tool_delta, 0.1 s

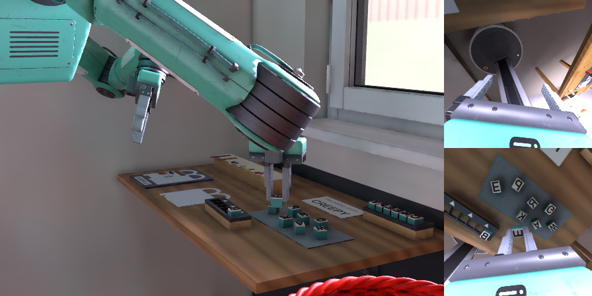R 115 315 1102, 1 100 1, 94 -1 -34, 23. L -181 185 1141, -21 89 -40, 16 -37 -92, 110. Camera 393, 0 19 98, 100 1 0

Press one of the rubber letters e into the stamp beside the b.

R504442499501500457477 L500500500
